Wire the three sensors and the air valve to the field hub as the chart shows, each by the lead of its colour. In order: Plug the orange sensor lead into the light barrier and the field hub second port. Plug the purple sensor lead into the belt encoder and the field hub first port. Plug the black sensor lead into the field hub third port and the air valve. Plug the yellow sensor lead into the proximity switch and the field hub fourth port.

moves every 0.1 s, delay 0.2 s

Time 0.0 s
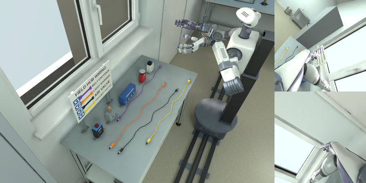C546 R595706652407492465465506593096t515488623i521606624m504606625r487607622l472604602e682765694 L572670525408500540539485591096t515512623i521394624m504394625r487393622l472396602e647709463

hold
R500499500 L500498500
R500494500e500494500 L500494500e500494500
R500487500e500487500 L500488500e501487500
R500481500e501480500 L500481500e501480500
R500476500e500476500 L501475500e499477500
R500471500e498473500 L500470500e495475502
R500471500e497473499 L500471501e495476502
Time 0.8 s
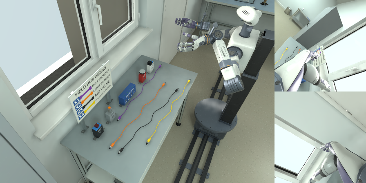C546 R594700652407492465465506593096t515488623i521606624m504606625r487607622l472604602e681758694 L572664525408500540539485591096t515512623i521394624m504394625r487393622l472396602e647703463

R500474500e498475500 L499475501e497477501
R500476500e499477500 L500477500e499478500
R500478500e501478500 L500478499e501478500
R500476500e500477500 L500476499e500477500
R500477500e501477500 L500477500e501476500
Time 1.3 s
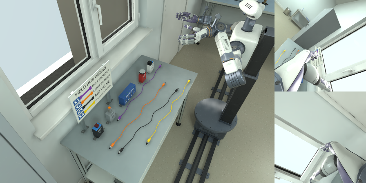C546 R594687652407492465465506593096t515488623i521606624m504606625r487607622l472604602e680746694 L572651525408500540539486591096t515512623i521394624m504394625r487393622l472396602e645692464

R500475500e500476500 L500475500e499476500
R500476500e501476500 L500476500e500475500
R500475500e500475500 L500475500e501474500
R500476500e500476500 L500476500e501475500
R500477500e500477501 L500477500e501476500
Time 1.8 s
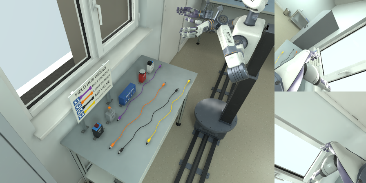C546 R594676652407492465465506593096t515488623i521606624m504606625r487607622l472604602e681735694 L572639525408500540539485591096t515512623i521394624m504394625r487393622l472396602e645680464

R500477500e500477500 L500477500e500478500
R500478500e501478500 L500478500e500477500
R500480500e503478500 L500480500e504475499
R500485500e504482501 L500485500e507477498
R501492500 L501491500e506486498
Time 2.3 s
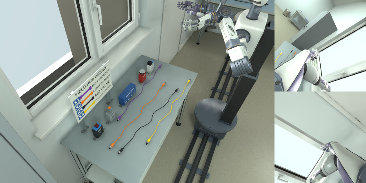C546 R594664652407492465465506593096t515488623i521606624m504606625r487607622l472604602e681723694 L572628525408500540539485591096t515512623i521394624m504394625r487393622l472396602e646668463

L501497501
hold
hold
hold
hold
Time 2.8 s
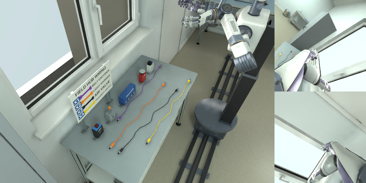C546 R595662652407492465465506593096t515488623i521606624m504606625r487607622l472604602e682721694 L573625525408500540539486591096t515512623i521394624m504394625r487393622l472396602e647665463

hold
B500504500
B500510500
B500518500
B500524500
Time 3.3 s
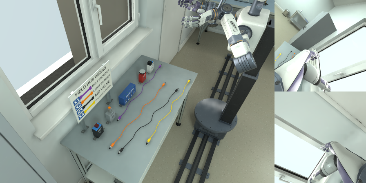C546 R595661651407492465465506593096t515488623i521606624m504606625r487607622l472604602e681721693 L572625525408500540539486591096t515512623i521394624m504394625r487393622l472396602e646665461

L498501496 B499531500
B499538500
B500544500
B500549500
B499554500
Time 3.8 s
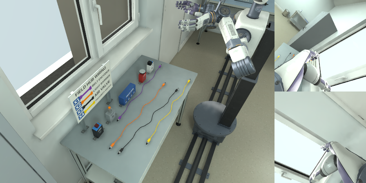C546 R587661638407492465465506593096t515488623i521606624m504606625r487607622l472604602e672721678 L565625511408500540539486591096t515512623i521394624m504394625r487393622l472396602e638665447

B499559500
B500563500
B500568500
B499570500
R498500499 B499572500
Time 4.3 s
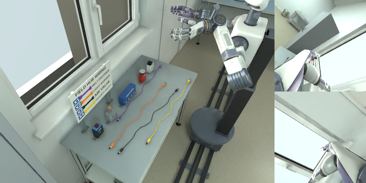C546 R574661615407492465465506593096t515488623i521606624m504606625r487607622l472604602e660721657 L551625488408500540539486591096t515512623i521394624m504394625r487393622l472396602e626665426

B499575500
B499575500
B500576500
B500575500
B499575500
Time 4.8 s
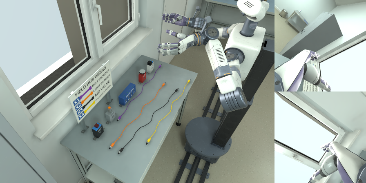C546 R552661578407492465465506593096t515488623i521606624m504606625r487607622l472604602e637721617 L530625451408500540539485591096t515512623i521394624m504394625r487393622l472396602e603665386

B499573500
B499572500
B499568500
B499565500
B500561500
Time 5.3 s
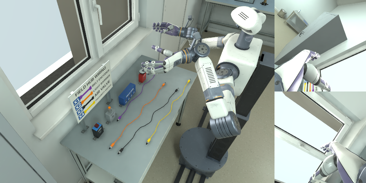C546 R533661545407492465465506593096t515488623i521606624m504606625r487607622l472604602e619721584 L511625418408500540539485591096t515512623i521394624m504394625r487393622l472396602e584665353

B500557500
B499551500
B499546500
B500540500
B500534500
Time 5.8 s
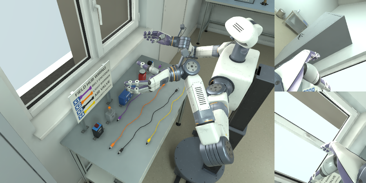C546 R518661519407492465465506593096t515488623i521606624m504606625r487607622l472604602e604721559 L496625392408500540539485591096t515512623i521394624m504394625r487393622l472396602e570665328

B500528500
B500521500
B499514500
B499507500
hold
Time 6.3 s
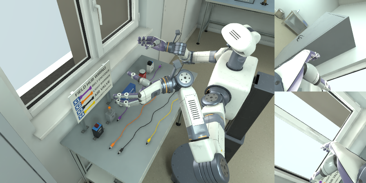C546 R510661505407492465465506593096t515488623i521606624m504606625r487607622l472604602e598721548 L488625378408500540539485591096t515512623i521394624m504394625r487393622l472396602e563665317

hold
hold
hold
hold
hold
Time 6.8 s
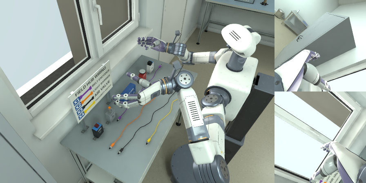C546 R510661506407492465465506593096t515488623i521606624m504606625r487607622l472604602e597721548 L488625379408500540539486591096t515512623i521394624m504394625r487393622l472396602e563665316

hold
hold
hold
Li499500500m500510500r500504501
Li497500500m500534493r500524499l501512505
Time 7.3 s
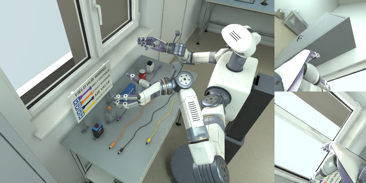C546 R510661505407492465465506593096t515488623i521606624m504606625r487607622l472604602e597721547 L488625378408500540539485591096t515512623i521394624m504394625r487393622l472396602e563665316

Li495500500m501555471r501558481l505543504
Li495500500m502549457r502560455l507563481
Lm502527461r502539451l505551456
Lm501508479l503523458
Lm501502493r501501488
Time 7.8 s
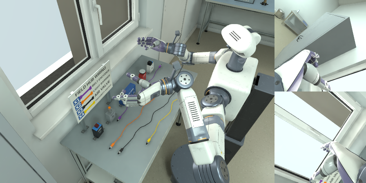C546 R510661505407492465465506593096t515488623i521606624m504606625r487607622l472604602e597721547 L488625378408500540539485591075t515512623i517395624m505448599r488449603l476439605e563665316

Lm500501495l500498493
Lr501500498l500499496
Ri499500500m500490500r500497501 Lr500499496l500499496
Ri497500500m500466493r500476499l501488505
Ri495500500m501445471r501442481l504457504
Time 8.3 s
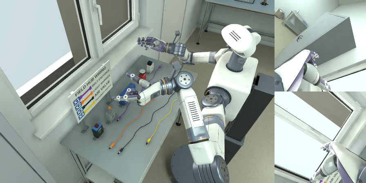C546 R510661505407492465465506593096t515488623i521606624m504606625r487607622l472604602e597721547 L488625378408500540539485591072t515512623i515395624m506457575r490460570l478461561e563665316

Ri495500500m502450457r502440455l507437481 Lr500500499
Rm502472461r503461449l506449456
Rm501492479r502489464l503477458
Rm501497492l500498475
Rm500500495l500501494
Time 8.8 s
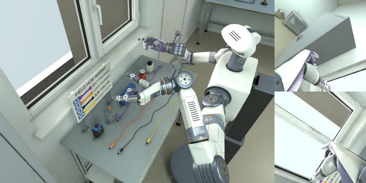C546 R510661505407492465465506593072t515488623i515605624m506544582r490540575l479537576e597721547 L488625378408500540539485591072t515512623i515395624m506457575r490460566l478461559e563665316

Rm500500496r500500498l501500498
Rl501500498
Rl500501497
Rl500500498
Rl500500499
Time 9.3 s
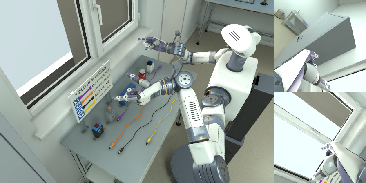C546 R510661505407492465465506593072t515488623i515605624m506543574r490540566l479539560e597721547 L488625378408500540539485591072t515512623i515395624m506457575r490460566l478461559e563665316

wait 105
Le504497499
Le515487498
Le527477497
Le534471498
Le535469501
Le536468503
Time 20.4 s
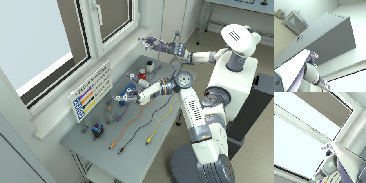C546 R510661505407492465465506593072t515488623i515605624m506543574r490540566l479539560e597721547 L488625378408500539539485591072t515512623i515395624m506457575r490460566l478461559e571658315

Le536467507
Le537466510
R500501501t500506502i500488502 L498502500501501499500t500494502i500512502e531470512
R502504502502500498500t500512502i500483502 L491508501503502496500t500488502i500517502e513482508
R505509505504499495500t500511501i500484501 L481517502506503493500t500489501i500516501
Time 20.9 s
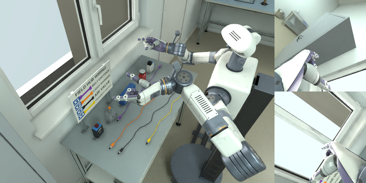C546 R510661505407492465465506593071t515488623i515605624m506543574r490540566l479539560e597721547 L488625378408500539539485591071t515512623i515395624m506457575r490460566l478461559e588642319

R506515507506498493500t500511500i500489500 L470529502509504489500t500489500i500511500
R507518509507498491500t500509500i500489500 L463537502512505486500t500491499i500511500
R508520510507498490500t500510500i500488500 L463541502514505485500t500490500i500512500
R509520511508498490500t500511500i500489500e519494517 L467541502516503485500t500489500i500511500
R510520510508498491500t500509500i500489500e520494517 L471540501516502486500t500489500i500511500
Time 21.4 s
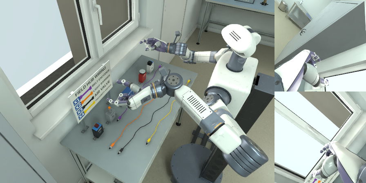C546 R513667507407502463463503593045t515503625i515584626m506543574r490540566l479539560e602721552 L478635379411507545541470586045t515497625i515416626m506457575r490460566l478461559e582643319

R510519510508498491500t500509500i500494500 L473541501517502486500t500490500i500506500
R509520510507498490500t500509500i500496500 L475540501517501487500t500491500i500504500
R508520510508498490500t500510500 L477540500518500488500t500501500i500503500
R508520509508498490500t500504499i500492498m500500499r500500499 L479539500518500488500t500491498i501513497m500500498r500500498l500500499
R509520510508498490500t501514496i502482495m500500497r500500497l500501498 L480537500518499489500t500496500i500501500m500499500r500500499l501500500
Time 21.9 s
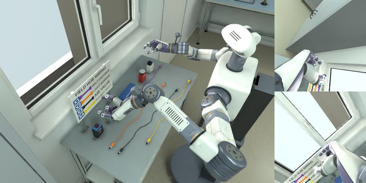C546 R518678513411524462460497592023t515519625i515570626m506543574r490540566l479539560e613718560 L463657380416514552532436570022t515480625i515430626m506457575r490460566l478461559e567652318

R509520510508498490500t500506499i500495499m500501500r500500499l500500499 L482535500519498490500
R509520510508498490500t499500501i499507502m500500501r500500501l500500501e516491511 L483535500519497490500t500497500i500499500m500500501
R509520509508498490500t499495502l500500501e515490511 L485533500519497491500t500499500i500498500r500500501e492505501
R509519509507499490500 L486532501519497492500e493503502
R509520510507498490500i500502500 L486530501520496492500
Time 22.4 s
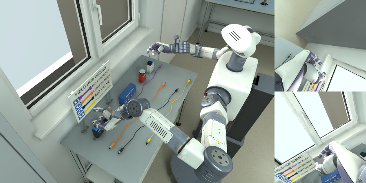C546 R522688517417541463457492590009t515529623i516562624m506544573r490540565l479539559e619716564 L454673380417513554519415549016t515476624i516433625m506456574r490460565l479461559e562658318

R508520510508498490500 L486529501520496492500i499498500
R508520510508498491500 L487527502520496493500
R508520509508498491500 L487527502520495494500
R509520509508498490500 L488525502520494495500
R508520509508498490500 L488523502519494495500
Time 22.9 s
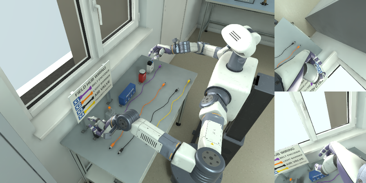C546 R527699522426560468452487587016t515525625i515569625m506543574r490540566l478539559e627712568 L447689381414505551503401516016t515475624i515431625m506456574r490460566l479461559e557662319

R508520510508499490500 L489522503520494495500
R508521510507499490500e509493505 L488522503520494496500
R508521509507498490500 L488520504520493497500
R508520509508498490500 L488520504520493497500
R508520509508498490500 L489518504520493497500
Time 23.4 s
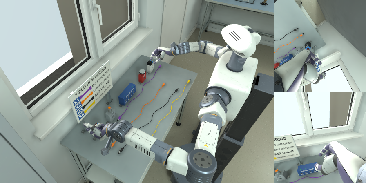C546 R531710527438575475447485584016t515525625i515569625m506543574r490540566l478539559e632709571 L441699382410496543496402482016t515475624i515431625m506456574r490460566l479461559e553667320

R508520509508498490500 L489518504520493498500
R508521509508498491500 L489517504519492498500
R508521509508498491500 L490517504519492498500
R508521509508498490500 L490516504520492499500
R507520509507498490500 L491515504519492499500
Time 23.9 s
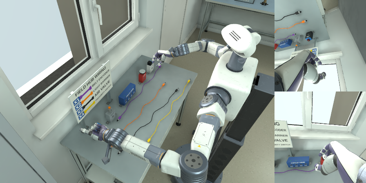C546 R536720532452586483442483579016t515525625i515569625m506543574r490540566l478539559e634708571 L435708384405488528496413450016t515475624i515431625m506456574r490460566l479461559e549672322

R506515507505499493500e501499501 L493512503514493499500e491503505
R504510504504499495500e500497502 L496508503509496499500e494498505
R503507503503500497500e499497502 L498506502506497500500e494496504
R503506503503500497500e500499502 L498504502506497500500e496500503
R503507503502500497500 L497505501506496500500e496502503
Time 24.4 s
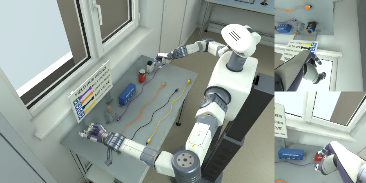C546 R539727535463593490438483577016t515525625i515569625m506543574r490540566l478539559e635708572 L431713384402485515500427431016t515475624i515431625m506456574r490460566l479461559e545674323

R503508503503499496500 L497506502507496500500e496506503
R504512505504499494500 L495510503511494500500e496514503
R506517507506498492500 L495515504516492499500
R507520508507498491500 L494517504518490499500
R508522509508498491500 L495519504518489499500
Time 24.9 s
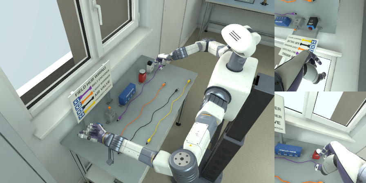C546 R541732537471596496436484575016t515525625i515569625m506543574r490540566l478539559e635707572 L430717385401484505506439421016t515475624i515431625m506456574r490460566l479461559e543678325

R508522509508498491500 L496520505518488498500
R508522509508498490500 L497521505518488498500
R508521508508498490500 L499522506518488498500e498534508
R507521508508498490500 L500523505517488498500
R507521509508498490500 L502526506517487497500
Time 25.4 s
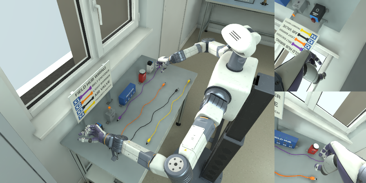C546 R545742542484599507431484571016t515525625i515569625m506543574r490540566l478539559e636708572 L428725386402488484520462410016t515475624i515431625m506456574r490460566l479461559e541690327

R508522509507498490500 L503526506517487496500
R509522509508499491500 L505529508517487495500
R508522509508498491500 L507529508516487495500
R508523508508498490500e495501499 L509531510515486494500
R508522509507498490500 L511532511515486493500
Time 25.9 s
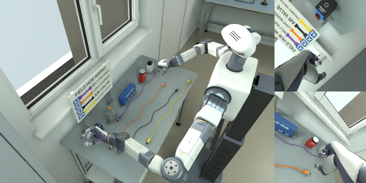C546 R549752546500598519427487567016t515525625i515569625m506543574r490540566l478539559e635710571 L429738388408502462538487408016t515475624i515431625m506456574r490460566l479461559e540706332

R507522508508498490500 L513533512515487492500
R507523508508498491500 L515535513515487492500
R507524507508498491500 L517535515514487491500
R507523507507498491500 L519535517513487490500
R506524506508499490500 L521534519513488489500e502522519
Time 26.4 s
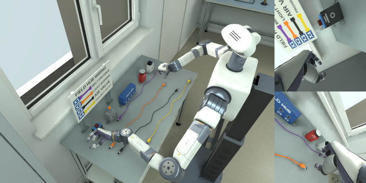C546 R553763551515593532423491563016t515525625i515569625m506543574r490540566l478539559e632712570 L435755393420524445557504418016t515475624i515431625m506456574r490460566l479461559e541720341

R505525506508498490500 L523534521513488488500
R504525504508498490500 L525533522513489487500
R503525504508498491500 L527533524513490486500
R502527501507498491500e485509491 L529532526513490485500
R501527501507498492500 L530530526512491484500
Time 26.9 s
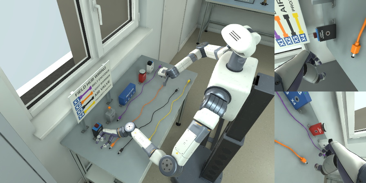C546 R557776555530584545420497560016t515525625i515569625m506543574r490540566l478539559e627717566 L447774403441553439575508434016t515475624i515431625m506456574r490460566l479461559e543734352

R500524500504499495500 L526524523510493486500
R500521500 L520518519508495489500
R500512500 L512510511
R500505500500500500500
hold
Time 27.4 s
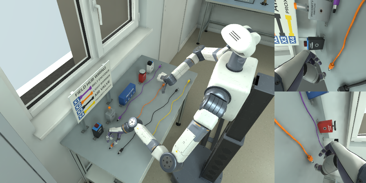C546 R558787555537577552419500558016t515525625i515569625m506543574r490540566l478539559e623721562 L460787414462574444583500444016t515475624i515431625m506456574r490460566l479461559e545741360

L500500500
hold
R500502500t500504499i500497499 L500502500t500497500i500503500
R501505500500499500500t501512497i501489497m500500498r500501498l501500499 L500505500t501485497i502514497m500500498r500500498l500500499
R501509500t500505499i500496499m499500500r500501500l501500500 L499510499500501500500t500495499i500505499m500500499r500500499l500501500
R500513501500498500500t501512497i501489497m500500498r500500498l500500498 L499513499500502499500t501484495i502515495m500500498r500500498l500500498
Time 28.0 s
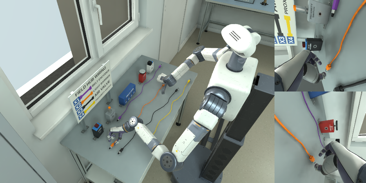C546 R558788555537577552419500558015t515525624i515568625m506543574r490540566l478539559e623721562 L461788414463574444583500445016t515475624i515432625m506456574r490460566l479461559e545741360

R500514501t502518494i503483494m500500497r500500497l500500497 L499514499t499500500i500500501m500500501r500500501l500500501
R500512501t500498501i500502501m500500501r500500501l500500501 L500512499t500492498i501508498m500500498r500500498l500499498
R500509500t499488504i498511504l500500502 L500509500t499511503i498490503m500500502r500500501l500500501
R501509500t500486504i498514505m500500502r500500502l500500502 L501509500t500512504i498489503
R501508501500500499500t501486503i498508502m500500501r500500501 Lt500514504i498488503m500500502
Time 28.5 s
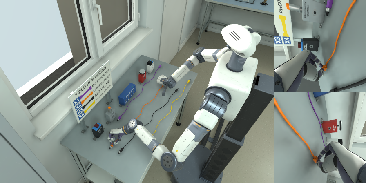C546 R558793555536577553417499556000t515539621i517556622m506543572r490540564l479539558e623723561 L461793414462575445582500443000t515461621i516444623m506457572r490460564l479460558e546742360

Rt503492502i500501500 Lt503511503i500495501
Rt501500500 L499500500t501501500i500500499
Lt501498499i500501500
Rt501503499 Lt501496499i500501500
Rt500508500i500495500 Lt500492499i500504500
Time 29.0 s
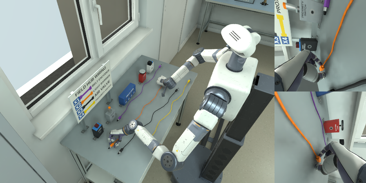C546 R558795556536577553417500556014t515526625i515566626m506543574r490540566l479539559e623724561 L461795414463575445582499443015t514475625i515434625m506456575r490460566l479461559e547742361

R500500500t500506500 Lt500494500i500506500
R500499500t500505500i500494500 L500499500
Rt501506500i501493500 Lt500496500i501506500
Rt500505500i501493500 Lt500495500i501507500
Rt500501499i500497499 Lt500499500i500503500
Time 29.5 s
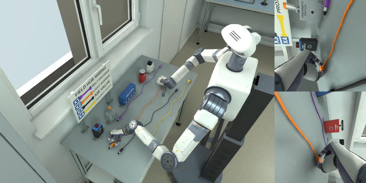C546 R558795555536577553417500556004t515533625i515561626m506543574r490540566l479539559e623724561 L461795414463575445582499443005t515467625i515439626m506457574r490460566l479461559e547742361

Rt500507497i501492497m500500499r500500499 Lt501494498i501508497m500500499
Rt501514494i502486494m500500497r500500497l501500497 Lt501487495i502513494m500500497r500500497l500500498
Rt502519493i503483493 Lt502482493i503517493l501500497
Rm500500497r500500497 Li503516494m500500497r500500497
Rm500500497r500500497l501500498 Lt502483494m500500497r500500497l501499498e503503502
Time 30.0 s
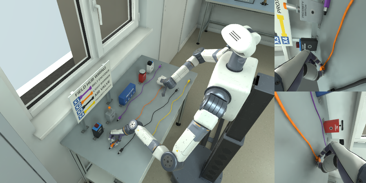C546 R558795555536577553417500556001t515534624i516558625m506543572r490540564l479539558e623724561 L461795414463575445582499443002t515466624i516442625m506456573r490460564l479461558e547742361

Rm500500497l500500498 Lm500500497r500500497l500500498e513512508
Rm500500497r500500497l500500498 L500500501i503517493m500500497l500500498e522520514
Rm500500497r499500497l500500498 Lm500500497r500500497l500500498e526523519
L500500500e527523522
Rm500500497r500501497l500501498 Lm500500497r500499497l500499498e527522525
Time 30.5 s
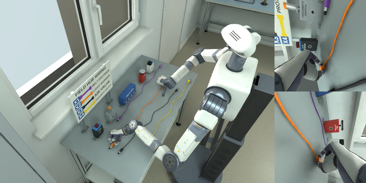C546 R558794556536577553417500556001t515535624i516558625m506544569r491540561l479539555e623724561 L461795414463575445582499443001t515465624i517442626m507456569r490460560l479460555e551746363

Le526520528
Rm500500497r500501498l500501498 Lm500500497l500499498e526518531
R500499500 Lm500499498r499499499e524516531
R500491500500498500500 L500497499500503501500e517510519
R500481500500496500500m500501499r500502499l500501499 L501493499500506501500
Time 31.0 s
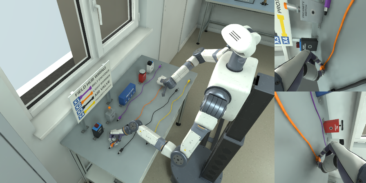C546 R558794556536577553417500556001t515535624i516558625m506544565r490541557l479540552e623724561 L461795414463575445582500443001t515465624i518442625m507456565r491459557l479459552e563756376

R499470498500491500500e506481513 L500488498500511501500t503484494m500499499r500498499l500499499
R497465494500485500500 L501487499500515500500
R492465490500481500500 L501487499500517500500
R486470484500479500500 L501487499500518500500
R480479479500479500500 L501487499500518500500
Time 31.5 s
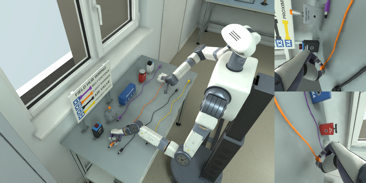C546 R557783554528577558410500544002t515535624i516558625m506545563r490543556l478541551e627716566 L461790414454575452572500431002t516465624i518442625m507455563r490457556l478458551e566756371

R476487476500479500500 L501487499500519499500
R473494473500479500500e486494499 L501488500500519499500
R473497473500479500500e484495497 L499488499500519500500
R473499473500479500500e485495497 L498488501501519500500
R473500474500479500500t503517495e486497496 L498488501501518500500
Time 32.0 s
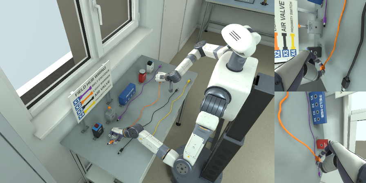C546 R545775544506577564400500510002t515535624i516558625m506545563r490543556l478541551e622712567 L461784414442574468548499412002t516465624i518442625m507454562r490457556l478458550e560746353

R473500474500479500500e485496496 L497489503500518499500
R473500473499479500500 L496490503500518499500
R473499474499480500500 L495490504500519500500t504483495
R473499474499479500500 L495491505501519500500
R473499474500479501500 L494493506501519500500
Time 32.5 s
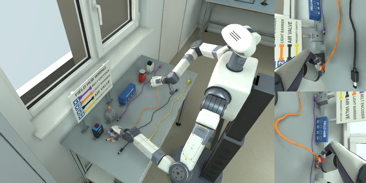C546 R531775531484577562403501475002t515534624i516558625m506545563r490543556l478541551e615710565 L459779416435575487519499402002t516465624i518442625m507454562r490457556l478458550e550729341

R473500474499479501500e483492495 L493494506500518499500
R473500474499479500500 L492496506500518499500
R472499475499479500500 L492497507500518499500
R473499475500479500500 L492498508501519500500
R472499476500479500500 L493498510501519500500
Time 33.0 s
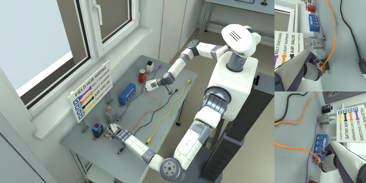C546 R517775518464577553417501444002t515534624i516558625m506545563r490543556l478541551e607707562 L456776420434575507489499401002t517465624i518442625m507454562r490457556l478458550e539716339

R471500477500479500500 L492499510501519500500
R469501479499480500500e473481487 L492500510500519500500
R472502488499482500500e475479488 L493500508500516500500
R476501497499485500500e481479491 L494500506500513500500
R487501502e488487494 L497500503500508500500
